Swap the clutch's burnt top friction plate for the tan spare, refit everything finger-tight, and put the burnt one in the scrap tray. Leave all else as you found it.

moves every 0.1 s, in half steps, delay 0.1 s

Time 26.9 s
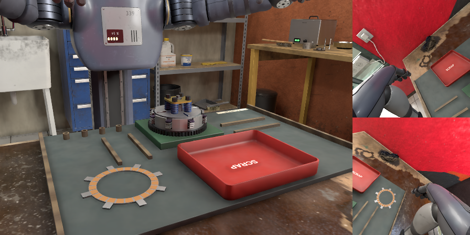C519 R459496381500600500539500408096t515488623i521606624m504606625r487607622l472604602e376480407 L557491424500600500461500592096t515512623i521394624m504394625r487393622l472396602e586482506

hold
B504500500
B511500500
B515500500
B511500500
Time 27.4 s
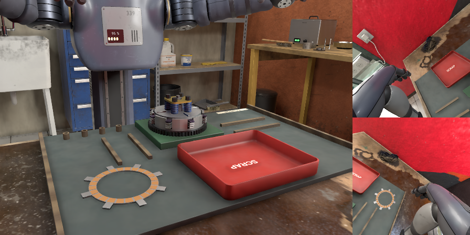C519 R460496379500600500539500408096t515488623i521606624m504606625r487607622l472604602e376480405 L558490423500600500461500592096t515512623i521394624m504394625r487393622l472396602e587482504

hold
hold
hold
hold
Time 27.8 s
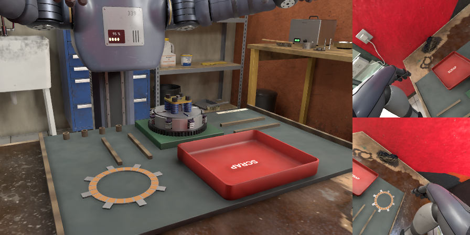C519 R461496376500600500539500408096t515488623i521606624m504606625r487607622l472604602e377480402 L559491420500600500461500592096t515512623i521394624m504394625r487393622l472396602e588482501

hold
hold
R499498503 L499498503i499500500m500510500r500504501
Li497500500m500534493r500524499l501512505
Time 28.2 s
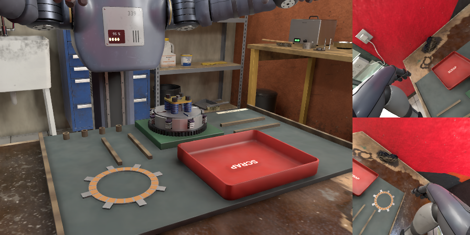C519 R461496376500600500539500408096t515488623i521606624m504606625r487607622l472604602e377480402 L559491419500600500461500592096t515512623i521394624m504394625r487393622l472396602e588482501

Li495500500m501555471r501558481l504543504
Li495500500m502550457r502561455l507563481
Lm502529460r503540449l506551455
Lm501509478l503524457
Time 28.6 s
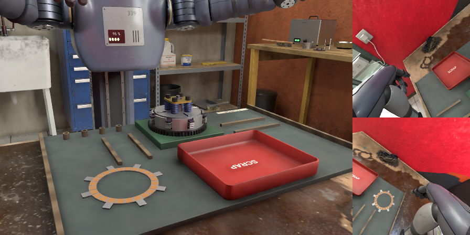C519 R461496376500600500539500408096t515488623i521606624m504606625r487607622l472604602e377480402 L559491420500600500461500592074t515512623i516395624m505452592r489456593l477450598e588482501

Lm500502492
Lm500500495l500500494
Lm500500496r500500496l500500496
hold
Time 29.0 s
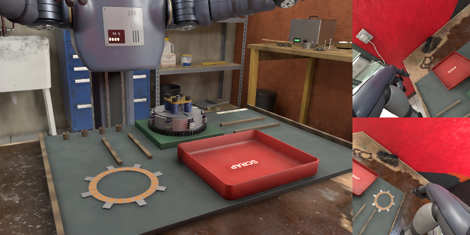C519 R461496376500600500539500408096t515488623i521606624m504606625r487607622l472604602e377480402 L559491420500600500461500592072t515512623i515395624m506456576r490460569l478462563e588482501

Lr500500498
Lr500500499
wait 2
R472500500500506500500 L477520500500504500500t500497501i500508502
R444500500500514500500 L452540499500508500500t500489502i500517502
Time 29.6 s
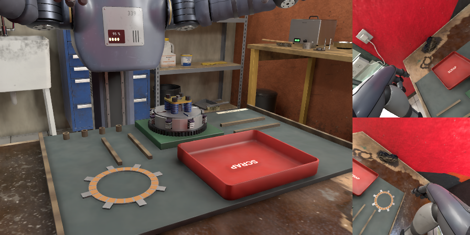C519 R461496376500600500539500408096t515488623i521606624m504606625r487607622l472604602e377480402 L558491420500600500461500592072t515512623i515395624m506456574r490460566l478461560e588482501

R423500499500520500500 L434552495500510500500t500489501i500516501
R410498500500522500500 L426558496500512500500t500488500i500512500
R406500501500524500500 L422562498500512500500t500490500i500510500
R408500501500524500500 L424564497500512500500t500489500i500512500
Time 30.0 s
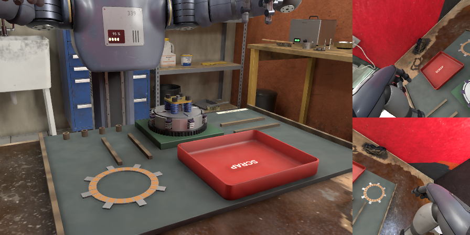C519 R443496376500600500524500403096t515488623i521606624m504606625r487607622l472604602e366482407 L544504419500600500469500595049t515499624i515413625m506456574r490460566l478461560e588485498

R408500501500524500500 L423564495500512500500t500487500i500512500e488514462
R410500500501524502500 L424564497501512502500t500489500i500512500e485512461
R420500498501520502500 L422564498501512502500t500490500i500512500
R436500501501516502500 L424564497500512500500t500491500i500513500
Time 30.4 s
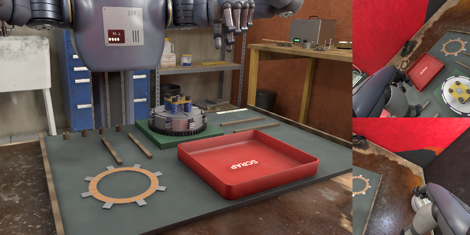C519 R423496376500600500506500400096t515488623i521606624m504606625r487607622l472604602e353485416 L527518418500600500478500598029t515485625i515427626m506456574r490460566l478461560e586488490

R466500500 L424564497500512500500t500491500i500506500
R489500500500502500500 L426562496500512500500t500490500i500505500
L435554497498510501500t500489500
L447544497498508501500t500492498i501512497m500500499r500499499l501499499
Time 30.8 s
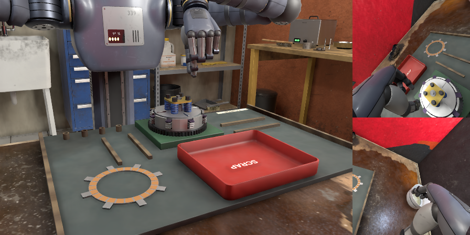C519 R416496376500600500500500400096t515488623i521606624m504606625r487607622l472604602e348487420 L510532417500600500487500599013t515475625i515437626m506456574r490460566l478461560e580494478

L470526499t500498500i500501500m501500500r500499500l501500500
Lt500493498i501506498m500500499l500500499
Lt499499501i499495501m500500501r500500501l500501500
Lt500499500l500499500
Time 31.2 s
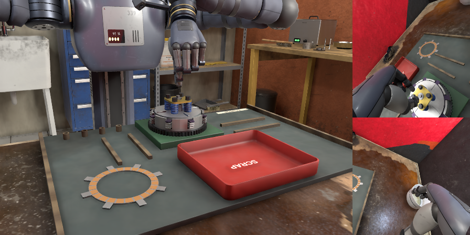C519 R416496376500600500501500400096t515488623i521606624m504606625r487607622l472604602e348487420 L504536417500600500489500599003t515467624i516443624m506456574r490459566l479461559e576497473

Lt500502501l501500500
hold
L500500500500518500500
L503502501502548499500e526504535
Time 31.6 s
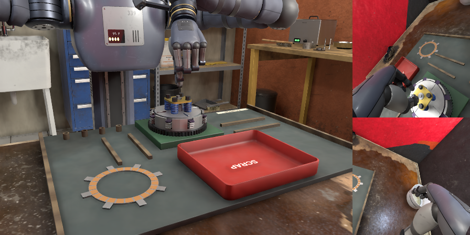C519 R416496376500600500501500400096t515488623i521606624m504606625r487607622l472604602e348487420 L504536417500600500489500599005t515468624i515439625m506456575r490460566l479461559e577497473

L506502500502570499500
L506502500501582502500e529506549
L506504500501588502500e525502542
L506502498498588501500
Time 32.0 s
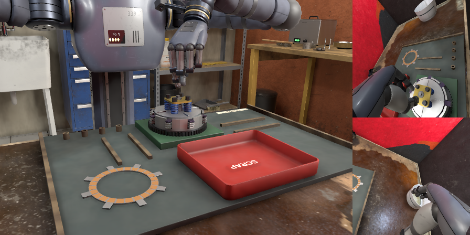C519 R417496376500600500501500400096t515488623i521606624m504606625r487607622l472604602e348487420 L505537417501600501537499593006t515468624i515439625m506456575r490460566l479461559e582499481

R500500500 L506502498498588501500
L506504498501590502500
L506504498500594500500
L506502498500598500500
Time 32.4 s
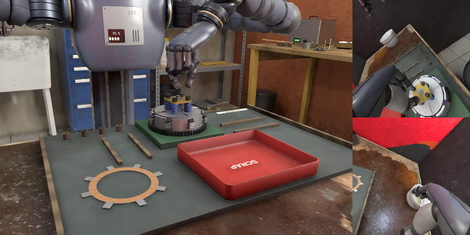C519 R417496376500600500501500400096t515488623i521606624m504606625r487607622l472604602e348487420 L506538417500600501591499542006t515468624i515439625m506456575r490460566l479461559e583502482

L504502499500600500500
L504504499500602500500e451504433
L506504498500602500500e447488433
L506504498500602500500
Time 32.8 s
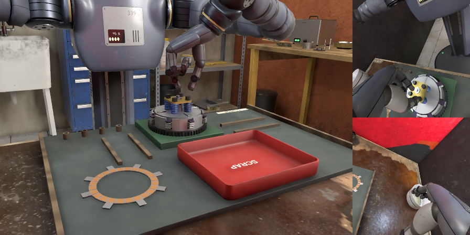C519 R417496376500600500501500400096t515488623i521606624m504606625r487607622l472604602e348487420 L508538416500600500595500468006t515468624i515439625m506456575r490460566l479461559e574505470

L506504500499602498500e440472439
Re502500499 L506504500499604498500e441438447
L506502498499602498500e443414457
L504502499499594498500e445414467
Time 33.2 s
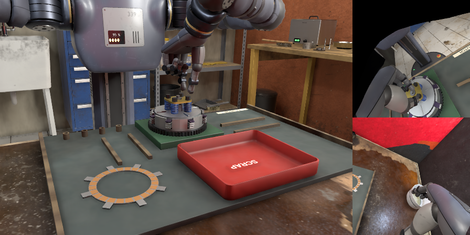C519 R417496376500600500501500400096t515488623i521606624m504606625r487607622l472604602e348487420 L509539416500600500544500410006t515468624i515439625m506456575r490460566l479461559e561498457

L504502500499580498500e450426476
R500500500 L504502500500552500500
L502500499500522500500
hold
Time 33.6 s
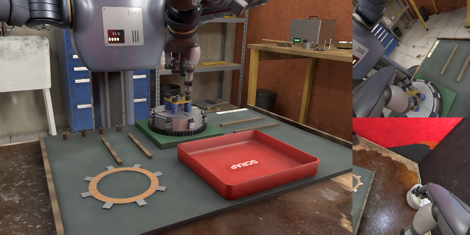C519 R416496376500600500501500400096t515488623i521606624m504606625r487607622l472604602e348487420 L509540416500600500496500400006t515468624i515439625m506456575r490460566l479461559e552484452

hold
L499508498
L499518498500498500500
L502520499e499504498
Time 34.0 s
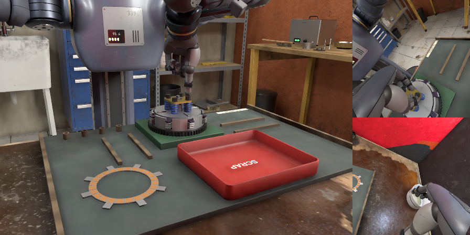C519 R416496376500600500501500400096t515488623i521606624m504606625r487607622l472604602e348487420 L509540416500600500495500400006t515468624i515439625m506456575r490460566l479461559e551484451

L502516499
L498508501
hold
L500500500
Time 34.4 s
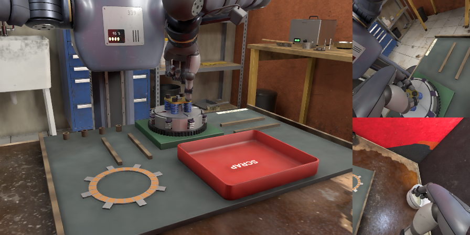C519 R417496376500600500501500400096t515488623i521606624m504606625r487607622l472604602e348486420 L510544416500600500496500400006t515468624i515439625m506456575r490460566l479461559e551485451

Li500499500
hold
L500504500i500499500
L500506500
Li500498501
L500506500
Li499498501
hold
Li499497501
L500504500
L500502500t500495500i500502501
Lt500494500i501504500
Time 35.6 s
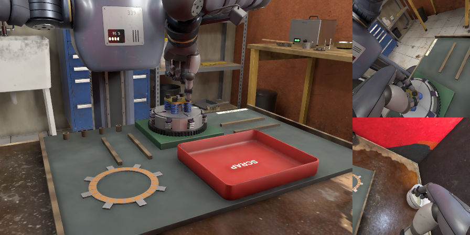C519 R416496376500600500501500400096t515488623i521606624m504606625r487607622l472604602e348487420 L510544416500600500496500400005t515468625i516440625m506456575r490460566l479461559e551485451

Li501506500
Lt500499500i501507500
Li501507499
Lt500495498i500505498m500500499
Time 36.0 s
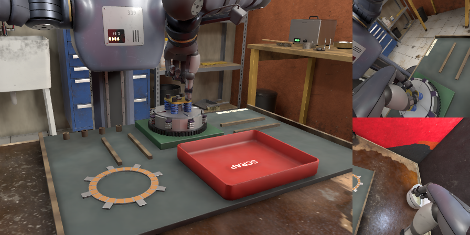C519 R416496376500600500501500400096t515488623i521606624m504606625r487607622l472604602e348486420 L510543416500600500496500400001t515465625i516443627m506456575r490460566l479461559e551485451

Lt501489497i502509496m500500498r500500498l500500499
Lt501484494i502514494m500500497r500500497l500500497
Lt502483494i503516494m500500497
Lm500500497r500500497l501500497
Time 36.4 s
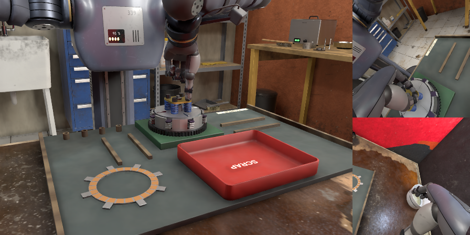C519 R417496376500600500501500400096t515488623i521606624m504606625r487607622l472604602e348486420 L510544416500600500496500400000t515464625i516444626m506456574r490460565l479461559e551485451

Lt502485495m500500497r500500497l501499497
Lm500500497
Lt501485495m500500497r500500497l500500498
L502504499500494500500m500500497r499500497l500500498
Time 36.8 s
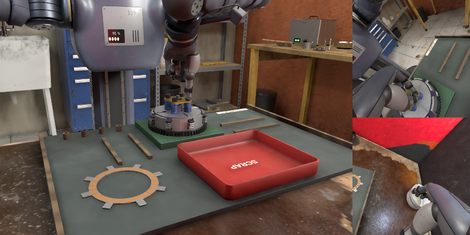C519 R416496376500600500501500400096t515488623i521606624m504606625r487607622l472604602e348486420 L509543416500600500496500400000t515464624i517444626m506456569r491460561l480460555e551485451

L502504499500456500500
L500504500498418501500m500500497r500499497l500499498e542506527
L499504498498400501500
L499504498499396503500t505485495m500500497r500499498l500499499e563502549
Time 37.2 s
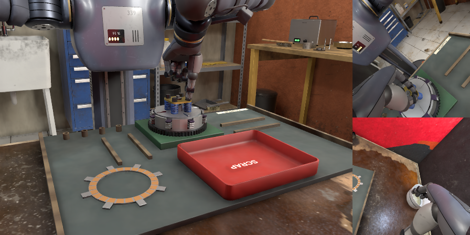C519 R416496376500600500501500400096t515488623i521606624m504606625r487607622l472604602e348487420 L510543416501600500527500404000t513464624i517445626m506456566r490460558l479460553e556486454

L499504498499394503500
L499504498500394500500e565492565
L499504498501394502500t506484495i501514494m500499499r500498499l500499499
L501504497499394503500e556480575
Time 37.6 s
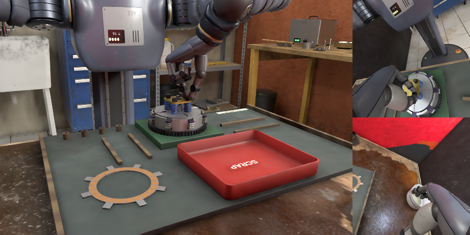C519 R417496376500600500501500400096t515488623i521606624m504606625r487607622l472604602e348487420 L509543416501600500587499451000t513464624i517445626m506456563r490459557l479459551e569485466

L501504497498396501500
L501504497498398501500e529450566
L501504497499408503500
L501502497499418503500
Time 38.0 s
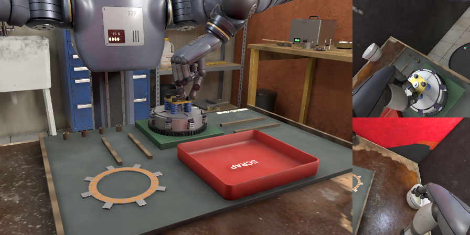C519 R417496376500600500501500400096t515488623i521606624m504606625r487607622l472604602e348487420 L509544415501600501598499517000t515464625i516445625m506455563r490457556l478458551e579478480

L502502499498428501500e474412521
L502502499500448500500
L500502500500462500500
L499502498500468500500e441418492
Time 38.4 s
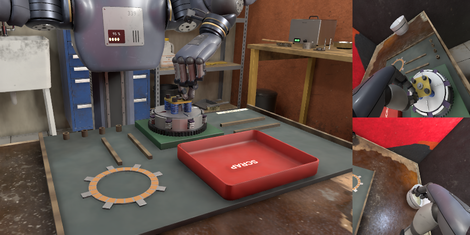C519 R416496376500600500501500400096t515488623i521606624m504606625r487607622l472604602e348487420 L509544415500600500570500571000t516464625i516444625m506455563r490457556l478458551e575462486

L500502500500470500500
L502502499499470498500e425424488
L502502499501470497500e452458493
L501504502502462499500e501506497
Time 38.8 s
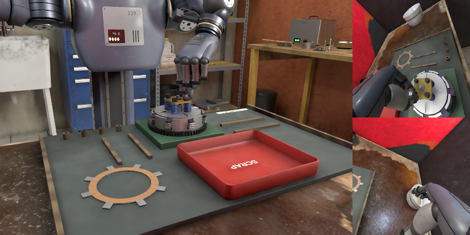C519 R416496376500600500501500400096t515488623i521606624m504606625r487607622l472604602e348487420 L509544415500600500552500586000t516464625i516445625m506455563r490457556l478458551e561445484

L501504502500444500500e545552496
L504504499498430501500e543558484
L504504499498418501500e510542464
L502502499500404500500e477524445
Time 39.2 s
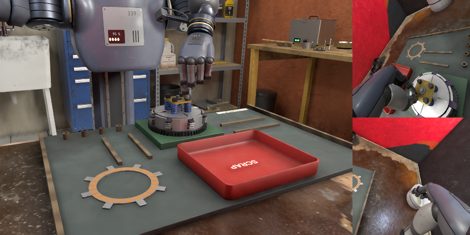C519 R417496376500600500501500400096t515488623i521606624m504606625r487607622l472604602e348487420 L509544415500600500515500599000t515464625i516444625m506455563r490457556l478458551e565451483

L502502499502398499500
L502502499502396499500e425492432
L502502499501396497500t501484495r499500500
L500502500499396498500e450540431
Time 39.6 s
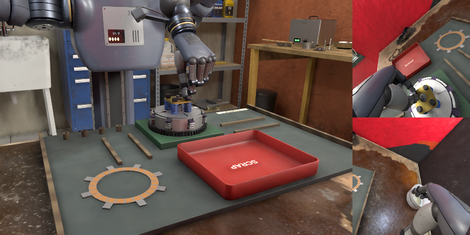C519 R417496376500600500501500400096t515488623i521606624m504606625r487607622l472604602e348487420 L510544415499600500444499583000t516464625i516444625m506455563r490457556l478458551e556452470

L500502500500394500500e471562436
L503504501503394501500t505484495
L501504502504396499500e450522459
L501502502504398499500t506484495i502512496
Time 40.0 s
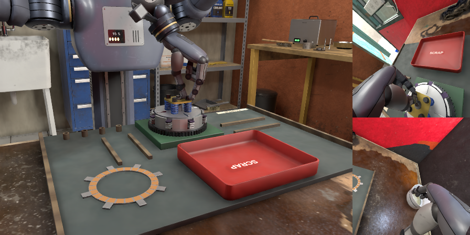C519 R417496376500600500501500400096t515488623i521606624m504606625r487607622l472604602e348487420 L510544415499600499402499518000t513464625i516445625m506455563r490457556l478458551e547461458

L501500502502452499500t502492498i501506498e480506486
L501500502502538499500t499500500i500501500
L501498502501592502500t499502500i500499500
L501498502501608502500t499503500i500498500e548476542
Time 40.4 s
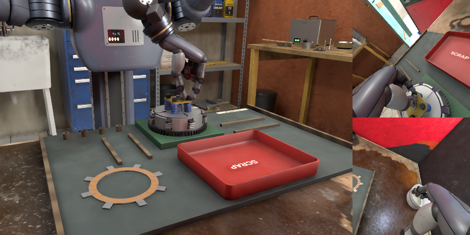C519 R416496376500600500501500400096t515488623i521606624m504606625r487607622l472604602e348487420 L510543415500600500402500482000t513464625i516444626m506455563r490457556l478458551e542461455

L500498500500610500500t499504499i500497499
L499496503501610497500t498505499i499496499
L499496503502610499500t497505500e578502564
L501498502500610500500m500500501r500500501l500500501
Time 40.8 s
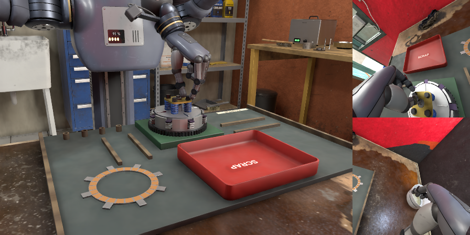C519 R416496376500600500501500400096t515488623i521606624m504606625r487607622l472604602e348487420 L510543415500600500426500567005t514468624i516441625m506455563r490457556l478458551e555458465

L501498502498606501500t501500500m500499504r500501502l500501501e580520575
L501500502501602502500t502498500m500501507r500502506l501502505
L500500500501592502500m500501504r500501504l501503505e545508558
L501500497500574500500m500501506l501501506
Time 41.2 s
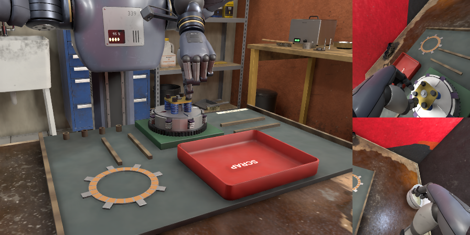C519 R417496376500600500501500400096t515488623i521606624m504606625r487607622l472604602e348487420 L509543415500600501497499600008t514470624i515438625m506455566r490458558l478459552e571461480

L499498498500562500500m500501505r500502503e514496525
L500498500501558502500r500502504l500499503
L502500499499556503500m500500502l500500502e521530511
L501500497498556501500m500500502e534566504
